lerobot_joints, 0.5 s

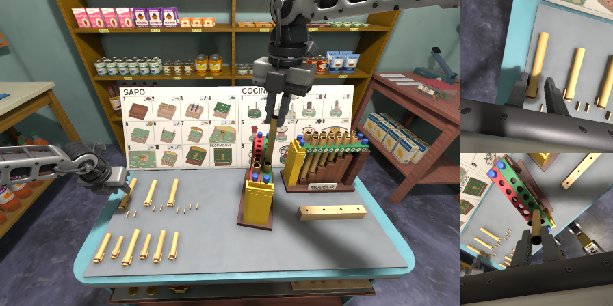R joints 125 15 -127 71 -49 79 74, 521 -103 331, 0 1 -100, -54 -84 -1, 16. L joints 86 53 -116 82 -103 44 -141, 543 349 63, 35 1 -94, 3 -100 0, 28. Torso joints 477. Base. Head 0 39. Camera 125 0 551, 78 0 -63, 0 -100 0
{"right_j1.pos": 124.9, "right_j2.pos": 14.6, "right_j3.pos": -126.9, "right_j4.pos": 71.1, "right_j5.pos": -48.7, "right_j6.pos": 79.4, "right_j7.pos": 74.3, "right_grip.pos": 15, "left_j1.pos": 86.0, "left_j2.pos": 53.5, "left_j3.pos": -116.0, "left_j4.pos": 82.1, "left_j5.pos": -102.6, "left_j6.pos": 43.8, "left_j7.pos": -140.9, "left_grip.pos": 26, "t1.pos": 476.8, "forward.pos": 0.0, "left.pos": 0.0, "turn_left.pos": 0.0, "pan.pos": 0.0, "tilt.pos": 38.9}

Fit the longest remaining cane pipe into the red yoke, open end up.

{"right_j1.pos": 123.6, "right_j2.pos": 15.2, "right_j3.pos": -125.7, "right_j4.pos": 71.9, "right_j5.pos": -50.6, "right_j6.pos": 79.0, "right_j7.pos": 75.4, "right_grip.pos": 10, "left_j1.pos": 81.0, "left_j2.pos": 49.4, "left_j3.pos": -115.8, "left_j4.pos": 75.1, "left_j5.pos": -101.6, "left_j6.pos": 39.6, "left_j7.pos": -142.6, "left_grip.pos": 22, "t1.pos": 477.3, "forward.pos": 0.0, "left.pos": 0.0, "turn_left.pos": 0.0, "pan.pos": 0.0, "tilt.pos": 38.9}
